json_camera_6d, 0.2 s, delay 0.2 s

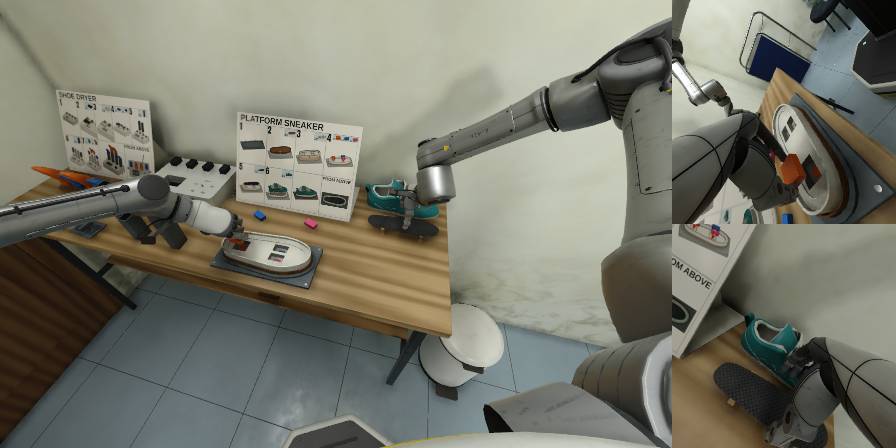R 212 -28 806, -9 67 74, 21 -71 67, 77, tips 11 4 134, 25 98 135, 7 98 135, -11 98 131. L -277 31 720, 14 26 96, -97 -18 19, 22, tips 14 -24 134, 16 -74 135, 7 -48 67, -11 -47 60. Base. Camera 631, 0 -69 -73
{"right": {"position": [0.212, -0.028, 0.806], "rotation": [-0.974, -0.216, 0.074, 0.209, -0.710, 0.673], "gripper": 0.077, "thumb": [0.011, 0.004, 0.134], "index": [0.025, 0.098, 0.135], "middle": [0.007, 0.098, 0.135], "ring": [-0.011, 0.098, 0.131]}, "left": {"position": [-0.277, 0.031, 0.720], "rotation": [-0.216, 0.951, -0.223, -0.966, -0.175, 0.189], "gripper": 0.022, "thumb": [0.014, -0.024, 0.134], "index": [0.016, -0.074, 0.135], "middle": [0.007, -0.048, 0.067], "ring": [-0.011, -0.047, 0.060]}, "base": [0.000, 0.000, 0.000]}

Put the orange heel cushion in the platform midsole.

{"right": {"position": [0.212, -0.028, 0.806], "rotation": [-0.973, -0.216, 0.074, 0.209, -0.710, 0.673], "gripper": 0.077, "thumb": [0.011, 0.004, 0.134], "index": [0.025, 0.098, 0.135], "middle": [0.007, 0.098, 0.135], "ring": [-0.011, 0.098, 0.131]}, "left": {"position": [-0.276, 0.044, 0.733], "rotation": [-0.209, 0.952, -0.226, -0.968, -0.169, 0.183], "gripper": 0.007, "thumb": [0.014, -0.037, 0.131], "index": [0.018, -0.062, 0.132], "middle": [0.007, -0.049, 0.068], "ring": [-0.011, -0.046, 0.060]}, "base": [0.000, 0.000, 0.000]}
